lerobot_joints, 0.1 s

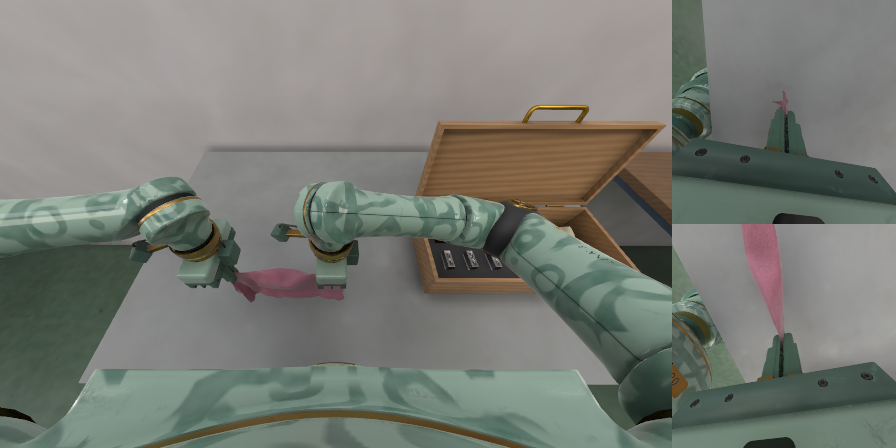R joints 65 11 -80 117 115 -135 59, 307 8 155, 1 0 -100, 100 1 1, 2. L joints 77 59 -89 138 -141 105 -44, 307 217 154, 0 0 -100, 100 0 0, 2. Torso joints 385. Base. Head 0 54. Camera 123 0 591, 58 0 -81, 0 -100 0
{"right_j1.pos": 65.2, "right_j2.pos": 11.0, "right_j3.pos": -79.5, "right_j4.pos": 116.7, "right_j5.pos": 114.8, "right_j6.pos": -134.8, "right_j7.pos": 58.7, "right_grip.pos": 2, "left_j1.pos": 76.6, "left_j2.pos": 59.3, "left_j3.pos": -89.4, "left_j4.pos": 138.2, "left_j5.pos": -140.6, "left_j6.pos": 104.8, "left_j7.pos": -43.9, "left_grip.pos": 2, "t1.pos": 384.7, "forward.pos": 0.0, "left.pos": 0.0, "turn_left.pos": 0.0, "pan.pos": 0.1, "tilt.pos": 54.4}

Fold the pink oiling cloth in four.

{"right_j1.pos": 65.5, "right_j2.pos": 11.0, "right_j3.pos": -80.1, "right_j4.pos": 117.4, "right_j5.pos": 115.0, "right_j6.pos": -134.4, "right_j7.pos": 59.5, "right_grip.pos": 5, "left_j1.pos": 76.4, "left_j2.pos": 59.6, "left_j3.pos": -89.5, "left_j4.pos": 138.9, "left_j5.pos": -140.8, "left_j6.pos": 104.9, "left_j7.pos": -43.4, "left_grip.pos": 0, "t1.pos": 384.7, "forward.pos": 0.0, "left.pos": 0.0, "turn_left.pos": 0.0, "pan.pos": 0.0, "tilt.pos": 54.4}
